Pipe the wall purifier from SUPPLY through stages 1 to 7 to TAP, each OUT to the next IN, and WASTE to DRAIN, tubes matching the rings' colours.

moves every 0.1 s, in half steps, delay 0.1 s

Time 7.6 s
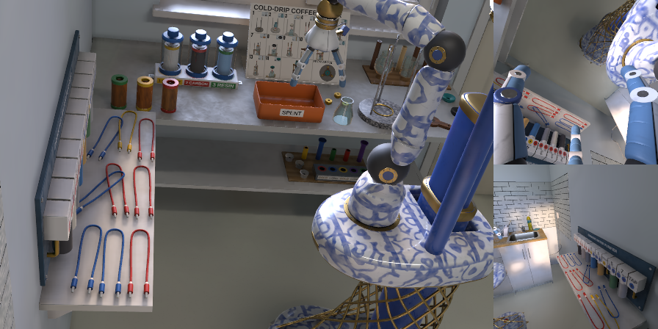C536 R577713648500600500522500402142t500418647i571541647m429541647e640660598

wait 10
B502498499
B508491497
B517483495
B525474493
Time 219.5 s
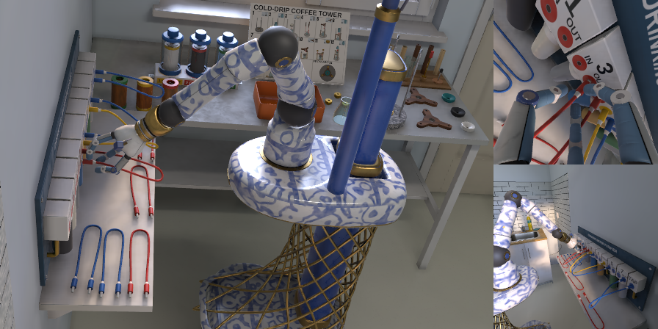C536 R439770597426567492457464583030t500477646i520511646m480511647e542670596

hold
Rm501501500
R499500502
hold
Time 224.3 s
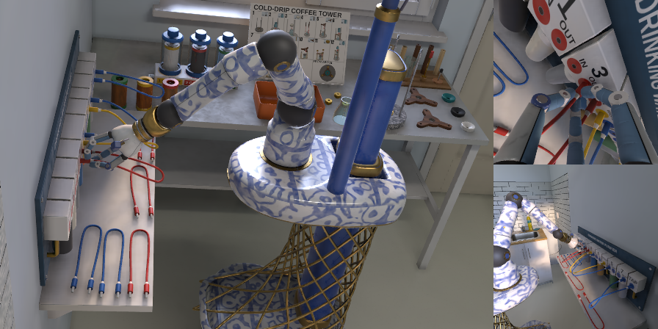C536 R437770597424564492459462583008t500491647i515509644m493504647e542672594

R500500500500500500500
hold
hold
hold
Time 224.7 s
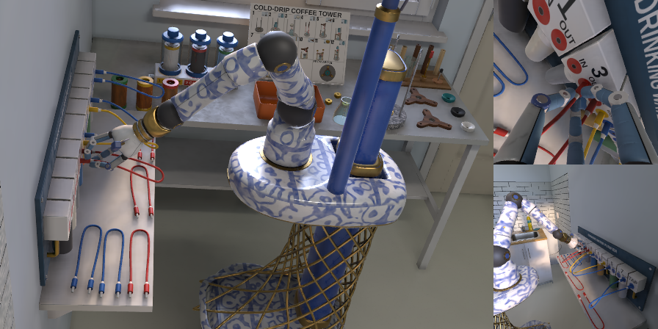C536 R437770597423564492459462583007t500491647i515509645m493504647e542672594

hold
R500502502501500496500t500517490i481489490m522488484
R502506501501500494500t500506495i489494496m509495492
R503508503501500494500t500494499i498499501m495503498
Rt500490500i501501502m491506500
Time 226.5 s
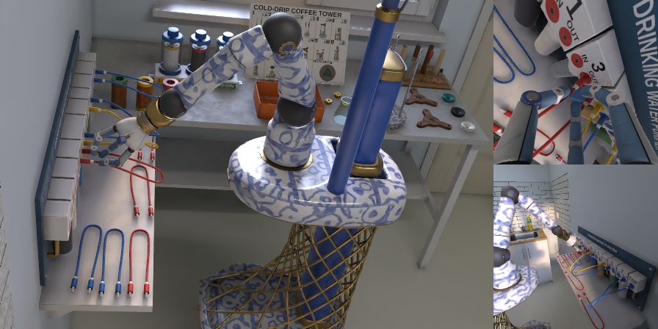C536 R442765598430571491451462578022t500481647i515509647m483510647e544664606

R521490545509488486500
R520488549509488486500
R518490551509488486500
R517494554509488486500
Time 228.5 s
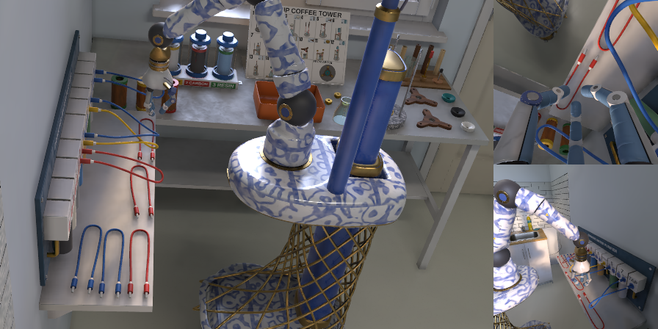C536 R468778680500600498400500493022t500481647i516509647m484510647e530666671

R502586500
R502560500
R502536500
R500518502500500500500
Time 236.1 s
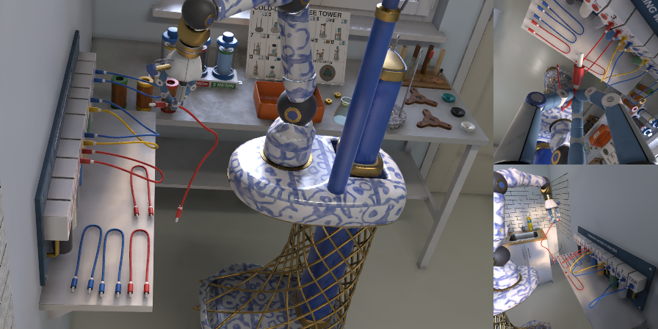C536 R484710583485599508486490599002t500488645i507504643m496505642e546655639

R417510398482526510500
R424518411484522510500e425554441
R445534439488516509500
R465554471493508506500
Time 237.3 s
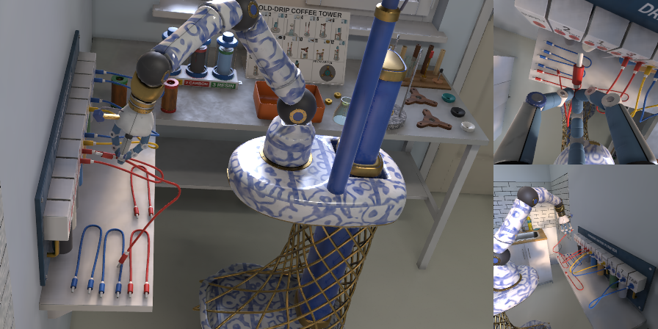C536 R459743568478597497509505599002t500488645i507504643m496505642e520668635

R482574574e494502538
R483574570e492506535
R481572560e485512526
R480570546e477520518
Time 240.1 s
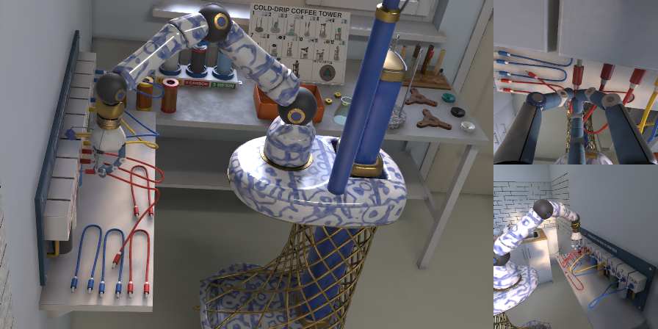C536 R446771588494600499527502596002t500489645i507504643m496506643e504682643

Rm514488489
hold
hold
R502498500
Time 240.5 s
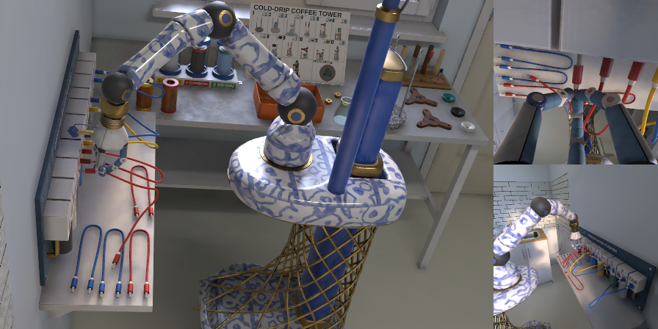C536 R446770588490600499529504596002t500489645i507504643m496506643e506680643

R511500502499500504500
R517504502499500513500
R521506501498500519500
hold
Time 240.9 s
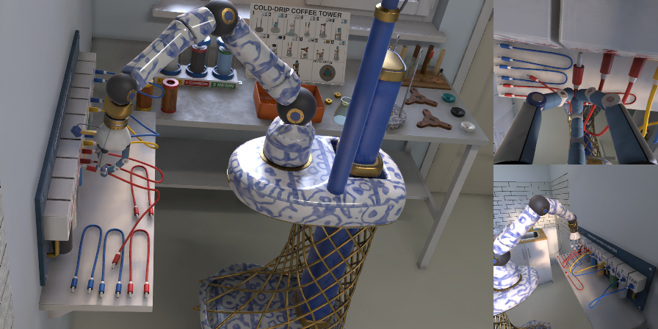C536 R447770588486599498529506596002t500488645i507504643m496505643e509677643

R504500501499500504500
hold
hold
hold
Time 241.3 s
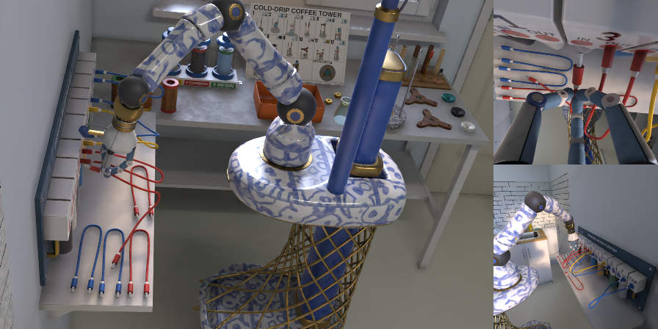C536 R449771588481598498528508596002t500488645i507504643m496505643e512674643

hold
hold
R500500500501500498500
R498502500502500491500
R497506503502500483500
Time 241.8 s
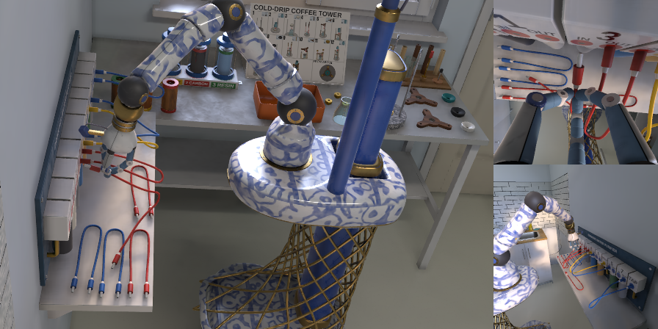C536 R449770588481598498528507596002t500488645i507504643m496505643e512674643

R494504501501500479500
R494502501501500479500
R494500499501500479500
R494498499502500481500
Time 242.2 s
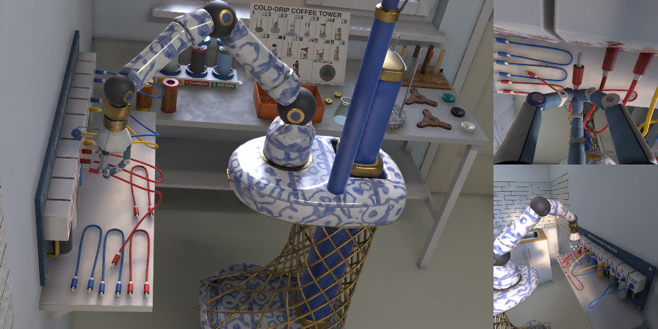C536 R448771589495600499529502596002t500488645i507504643m496505643e506680643

R492498500502500489500
R490498500
R491498498
R491500498
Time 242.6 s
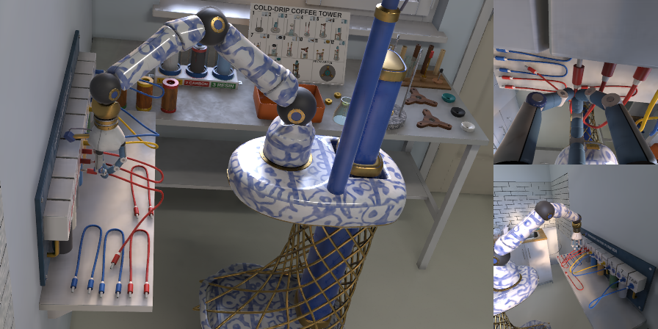C536 R447771589503600500529499596002t500488645i507504643m496505643e502685641

R494500499
R494498501
R498496500501502504500
R502494500500502510500
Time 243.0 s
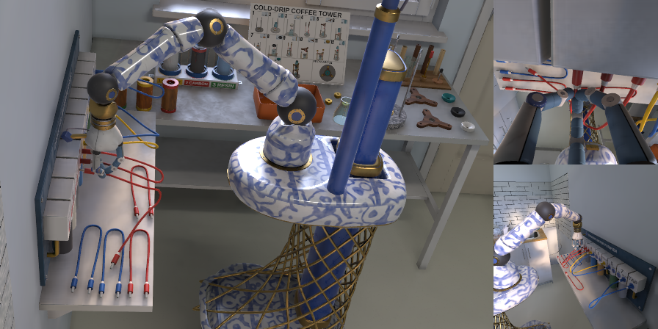C536 R445771588503600500529499596002t500488645i507504643m496505643e502685640

R502492500499502515500
R502490500497500515500
R502492500499500513500
R502492500498500511500
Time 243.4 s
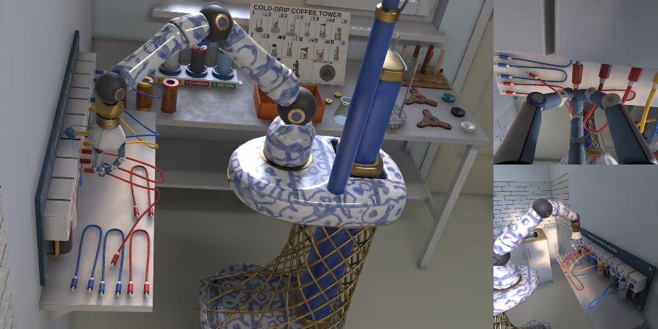C536 R445770588494600500530502595002t500488645i507504643m496505643e505681641

hold
hold
hold
hold
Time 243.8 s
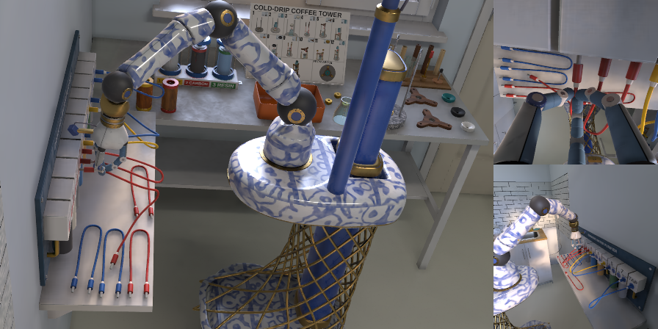C536 R445769588490599499530504595002t500488645i507504644m496505643e507679642

R499502502t500516491m513489489
R496504501500500502500t500514493i485491490m512490491
R494502499t500513493i486492491m511491492
R489500498499500504500i487492492m510491493
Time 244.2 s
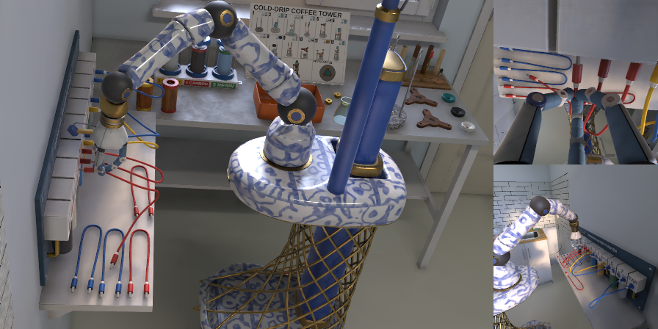C536 R445769588490599499530504595002t500488645i507504644m496506643e507679642

R487500499t500512494
R485500499i488492492m509491493
R485500499
R485500499i488492492
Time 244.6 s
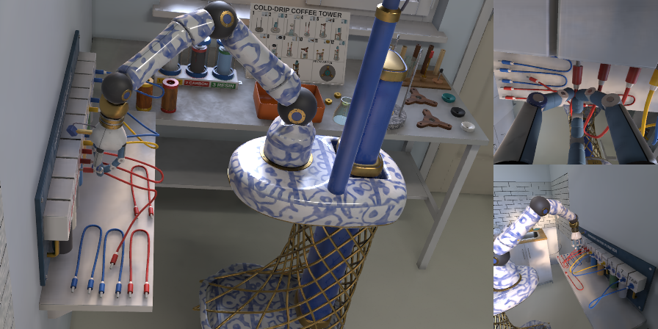C536 R444770588488599499530505595002t500489646i507505644m496506643e507679641

Rm509491494
hold
hold
R496500499t500509495i490494494m507493495
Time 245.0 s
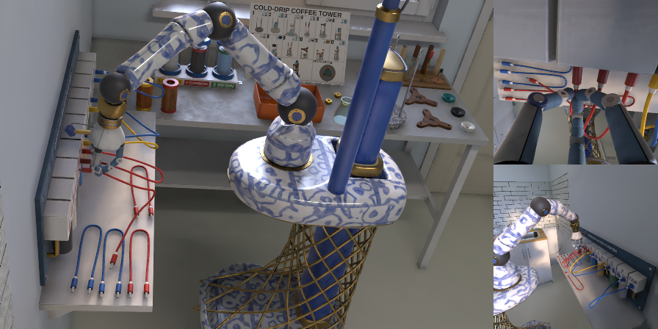C536 R443770588488599499530505595002t500489646i507505644m496506643e506680641

R498500500t500501498i499499498m498498499
Rt500492500i509505501m488504502
R496498501500500502500t500489501i513507503m484506504
R498500499506490507500t500488502i513507503m484506504
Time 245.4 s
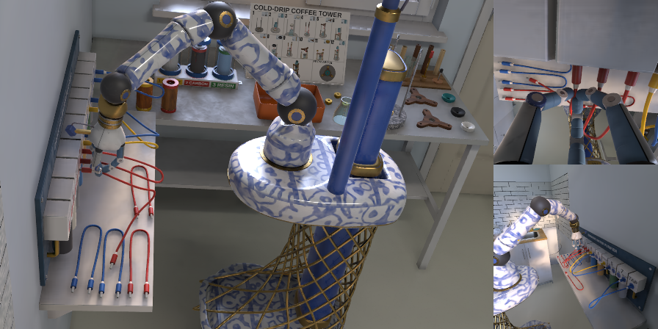C536 R443770588488599499530505595006t500487645i508505644m494507643e507679641

R501500496513480513500t500494501i507504502m485505504
R503500495517470521500m488504502
R501502498520466526500
R500500498520464526500t500501500m495501501e523478484
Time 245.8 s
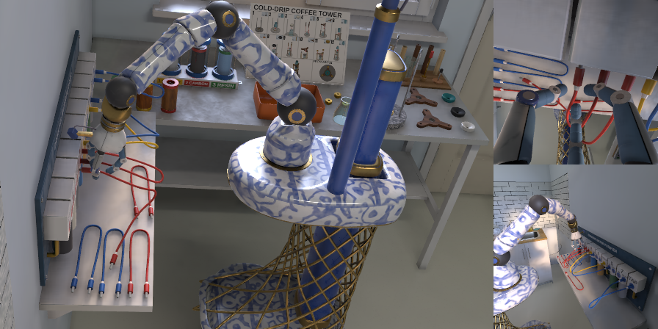C536 R442770588479598504517499599032t500476647i520512647m478513647e509677639

R500500498520464526500m502499500
R500502498520464526500m505498500
R500500498521464528500m506498499
R500500498522464526500
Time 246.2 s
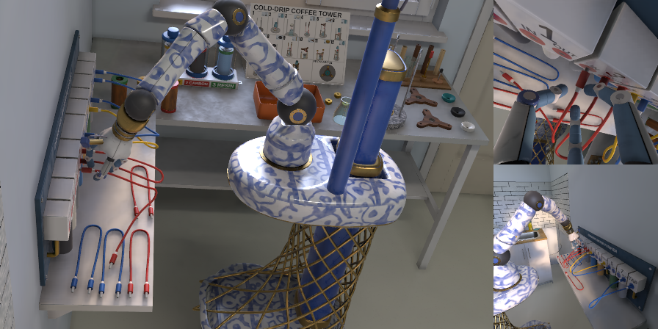C536 R442770588458590510492485599033t500477647i520512647m476513647e514672635

R498500500522464526500e519486485
R498502500520464526500i500499500
R500502500520464526500
R500504500520466524500e503498497
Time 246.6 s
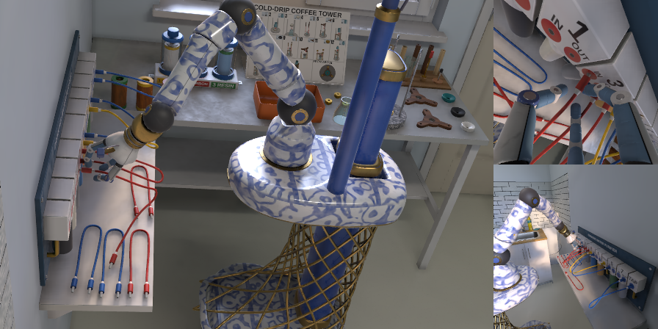C536 R441770588439579509471467590031t500477647i520513647m480512647e519669631

R500504500517472521500e467520543
R496500501511480514500e461524552
R494498501504488509500m501501500
R498498499503494505500
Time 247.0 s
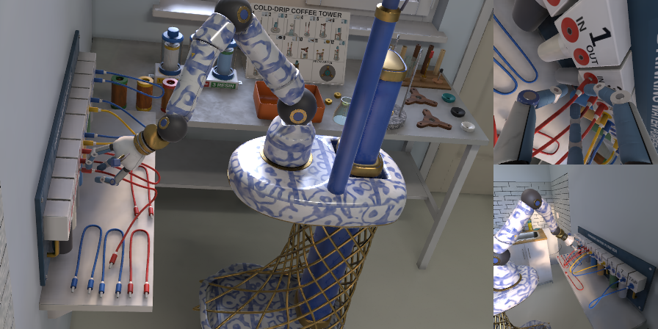C536 R441770588427568504459452577030t500477647i520512647m479510647e515671636

R498498499m502502500
Rm503502500
Rm503503500
hold
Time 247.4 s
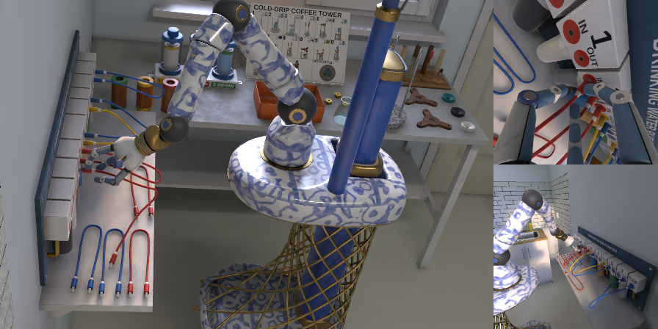C536 R441770587425566503458449576031t500477647i520511647m479510647e515671637

hold
Rm503502500
R496500501
R493504504498500500500e487512515
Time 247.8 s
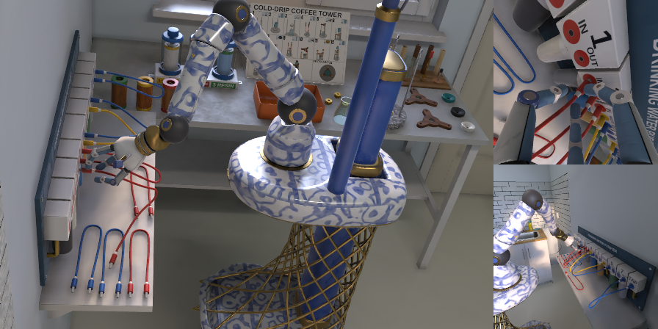C536 R441770587425566503458449576030t500477647i520511647m480511647e515671637

R491506504t500505500i496498500m505499500e484514520
R491504504i495497500m505497500e489510513
Rt500505500i499500500m505497500
R495502503500500500500t500505500m506497500
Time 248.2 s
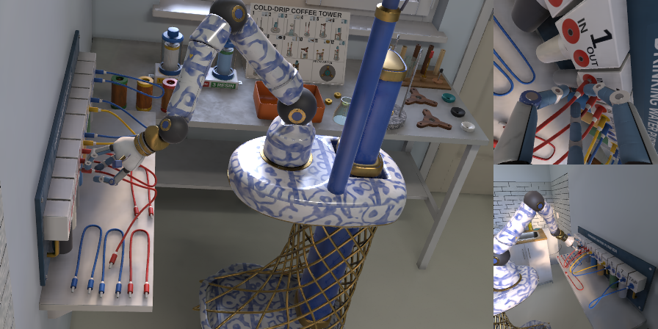C536 R440771587425566502459450576025t500481647i519511647m482510647e513673639

Rt500505500m505498500
Rt500505500m506497500
R497502503t500505500m506497500
Rt500505500m506497500
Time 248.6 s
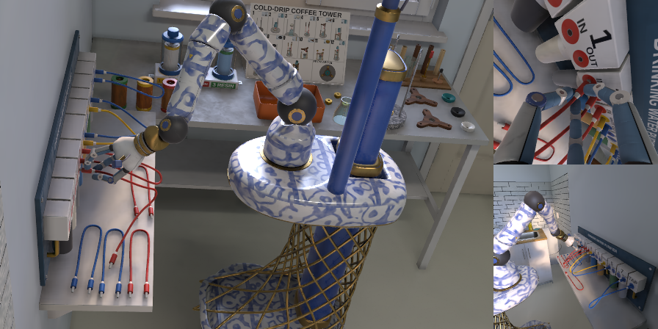C536 R440771587425566502458450576017t500487647i520511647m488506647e513673639

Rt500505500m506497499
Rt500504498i495497498m505497497
Rt500508496i489494496m511494494
Rt500509495i487493495m512493493
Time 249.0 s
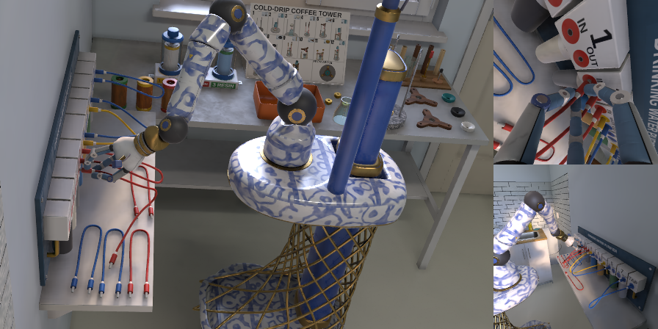C536 R440771587425566502458450576013t500490648i520512647m492505648e513673639

R494502501t500510495i486492494m513492492
R490502502t500510495i485492494m514492492
R486504501t500511494i485491493m515492491
R480504501t500512494i484491493m516491490
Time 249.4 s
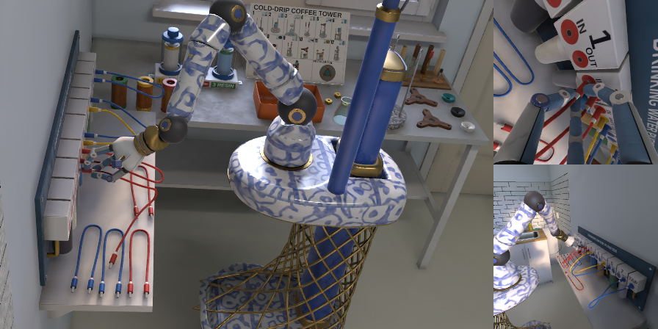C536 R440771587424565502458450576011t500490647i519511647m492504647e512673639

R476506502t500513493i483490492m517491489
R472506502i483490492m518491488
R470508503t500515492i483490491m519491487
R468510503i482489491m520491487
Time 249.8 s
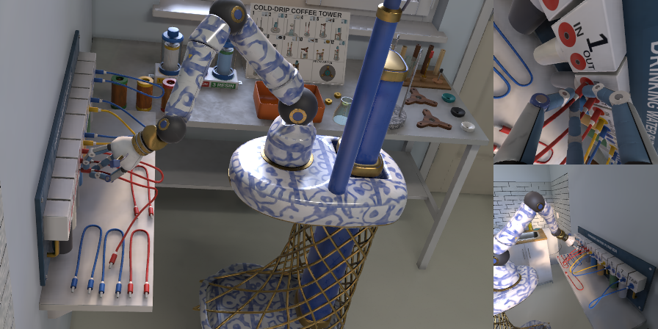C536 R438770587424565502458450576010t500490647i517510645m492502647e512674639

R468510503t500517491i481489491m522491487
R466510502t500518490i481489490m523491485
Rt500518490i479488489m524490484
hold
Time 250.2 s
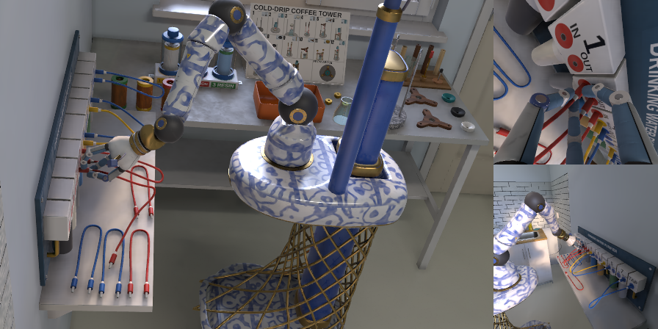C536 R437770587424565502458450576010t500490647i517510645m491501647e511675639

Rt500520489i477487488m526489482
Rt500520488i476486487m526489481
R470510503
hold
R474510502
R480510503
R489510505
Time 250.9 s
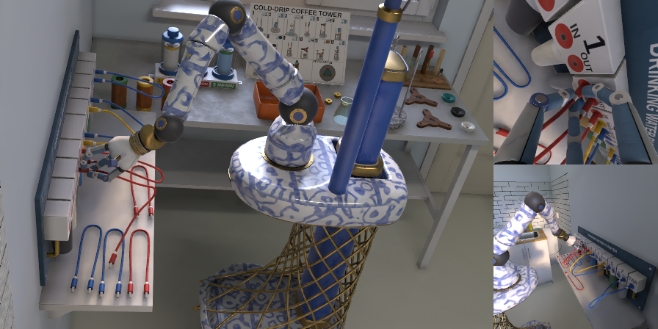C536 R437770587424565502458450576009t500490646i517510645m491501646e511675639

R497508505
R503508505
R505508505
hold
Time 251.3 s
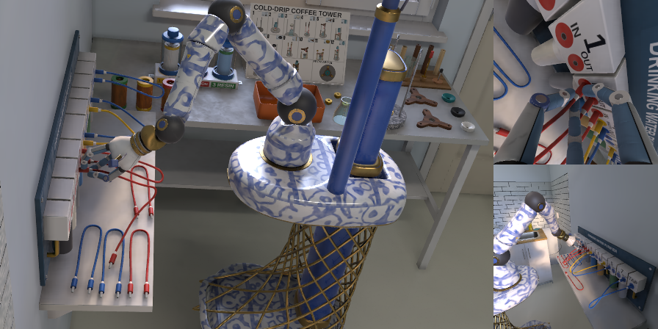C536 R437770587424565502459449576009t500491646i518510646m493502646e512674639

hold
R500500500500500500500
hold
hold
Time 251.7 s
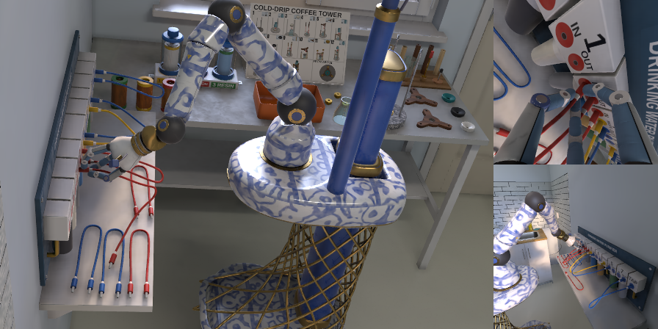C536 R438770587423564502459449576009t500492646i518510646m493503646e512674639

hold
R500500500500500500500e498498500
Re498500500
hold
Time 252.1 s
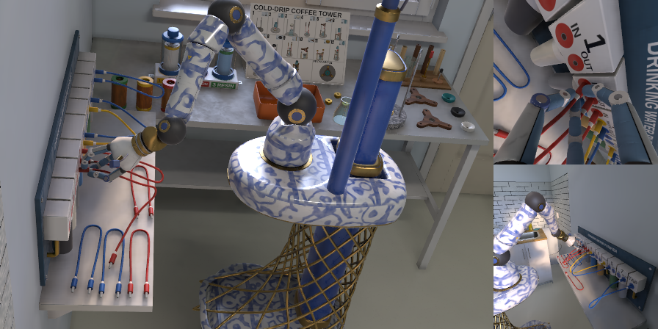C536 R438770587422563501460448576008t500491646i517510646m493503646e512674639

hold
hold
R502502501t500517490i477487486m523488483
R505504503501502494500t500507495i485491493m512495492e502498500
R505506505500502490500t500495499i495497498m497503498
